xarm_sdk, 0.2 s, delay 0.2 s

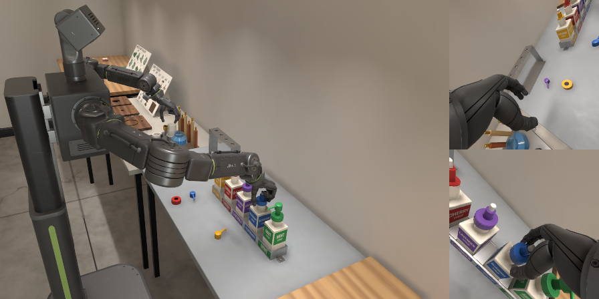R 536 -407 152, -2 -1 -100, 99 11 -2, 46, tips 12 10 105, 20 68 106, 6 69 106, -8 33 54, -18 33 49. L 453 268 204, 0 0 -100, -87 50 0, 45, tips 12 -11 104, 20 -68 105, 5 -68 106, -8 -34 55, -18 -33 50. Base. Camera -46 -1177 829, 43 78 -45, 88 -47 4
right.set_servo_cartesian([535.9, -406.6, 151.8, -178.8, 0.5, 96.1])
right.set_gripper_position(483)
right.move_thumb(12.4, 9.9, 104.8)
right.move_index(19.8, 68.1, 105.6)
right.move_middle(5.6, 68.5, 105.6)
right.move_ring(-8.1, 32.9, 53.6)
right.move_little(-17.6, 32.6, 49.0)
left.set_servo_cartesian([452.8, 267.8, 203.7, 179.9, -0.1, -119.9])
left.set_gripper_position(474)
left.move_thumb(12.4, -10.6, 104.2)
left.move_index(19.9, -68.1, 105.2)
left.move_middle(5.4, -68.2, 105.5)
left.move_ring(-8.3, -33.6, 55.2)
left.move_little(-17.8, -33.0, 49.8)
base.move(0.0, 0.0, 0.0)

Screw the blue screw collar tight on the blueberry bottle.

right.set_servo_cartesian([539.2, -405.8, 153.0, -179.8, 0.0, 143.4])
right.set_gripper_position(477)
right.move_thumb(12.4, 11.0, 104.8)
right.move_index(19.7, 68.0, 105.6)
right.move_middle(5.5, 68.6, 105.6)
right.move_ring(-8.1, 33.9, 55.0)
right.move_little(-17.3, 32.7, 49.2)
left.set_servo_cartesian([453.5, 268.0, 203.3, 179.9, -0.1, -119.9])
left.set_gripper_position(475)
left.move_thumb(12.5, -10.4, 104.1)
left.move_index(19.9, -67.6, 105.2)
left.move_ring(-8.3, -33.6, 55.0)
left.move_little(-17.6, -33.0, 49.9)
